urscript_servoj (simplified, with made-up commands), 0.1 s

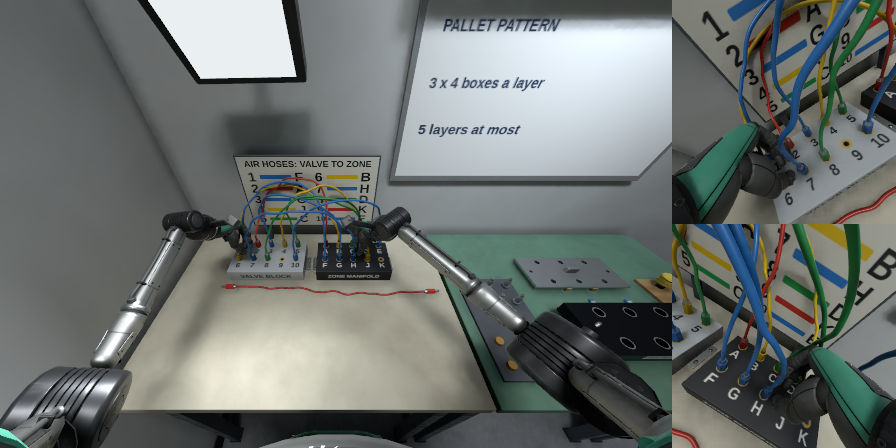R joints 40 22 -46 81 29 -61 39, 577 -72 95, -3 19 -98, 100 7 -2, 13, tips 15 33 124, 24 60 125, 7 60 125, -10 40 64, -22 40 58. L joints 25 25 -7 79 38 -66 0, 576 286 98, -3 -19 -98, -100 8 1, 10, tips 15 -34 124, 24 -59 126, 7 -59 125, -10 -39 64, -22 -39 58. Torso joints 399. Base. Head 0 40. Camera 91 0 616, 76 0 -65, 0 -100 0
right: servoj([0.6938, 0.3895, -0.8022, 1.4155, 0.5010, -1.0663, 0.6819])
right: rq_move(222)
right: set_thumb([0.015, 0.033, 0.124])
right: set_index([0.024, 0.060, 0.125])
right: set_middle([0.007, 0.060, 0.125])
right: set_ring([-0.010, 0.040, 0.064])
right: set_little([-0.022, 0.040, 0.058])
left: servoj([0.4432, 0.4383, -0.1202, 1.3856, 0.6549, -1.1535, -0.0028])
left: rq_move(229)
left: set_thumb([0.015, -0.034, 0.124])
left: set_index([0.024, -0.059, 0.126])
left: set_middle([0.007, -0.059, 0.125])
left: set_ring([-0.010, -0.039, 0.064])
left: set_little([-0.022, -0.039, 0.058])
set_torso([0.399])
set_base([0.000, 0.000, 0.0000])
set_head([0.0006, 0.6993])

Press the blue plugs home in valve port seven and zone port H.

right: servoj([0.6622, 0.4473, -0.7989, 1.5522, 0.4775, -1.1486, 0.7191])
right: rq_move(206)
right: set_thumb([0.015, 0.030, 0.124])
right: set_index([0.024, 0.064, 0.125])
right: set_middle([0.006, 0.064, 0.125])
right: set_ring([-0.010, 0.040, 0.065])
right: set_little([-0.021, 0.040, 0.058])
left: servoj([0.3704, 0.4819, -0.0983, 1.5247, 0.6421, -1.2080, 0.0392])
left: rq_move(204)
left: set_thumb([0.015, -0.031, 0.124])
left: set_index([0.023, -0.064, 0.125])
left: set_middle([0.006, -0.063, 0.126])
left: set_ring([-0.010, -0.040, 0.065])
left: set_little([-0.022, -0.039, 0.060])
set_base([0.000, 0.000, 0.0003])
